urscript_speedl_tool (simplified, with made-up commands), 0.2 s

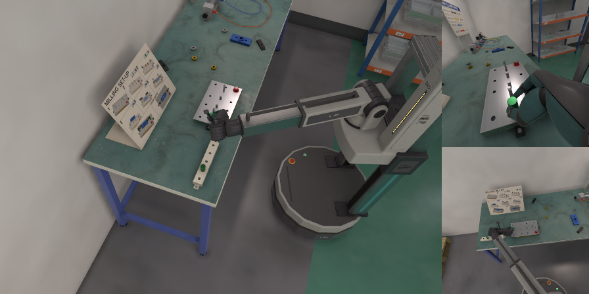R 51 1345 1082, -49 69 54, 75 2 66, 2, tips 15 31 122, 16 63 122, 7 32 69, -8 29 64, -17 31 57. Base. Camera 1415, 6 83 55, 100 -7 0

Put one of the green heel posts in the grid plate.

speedl(in_tool([-0.016, 0.000, 0.017, 0.00, 0.00, 0.00]), a=5)
rq_move(254)
set_thumb([0.000, 0.000, 0.000])
set_index([0.000, 0.000, 0.000])
set_middle([0.000, 0.000, 0.000])
set_ring([0.000, 0.000, 0.000])
set_little([0.000, 0.000, 0.000])
set_base([0.000, 0.000, 0.00])
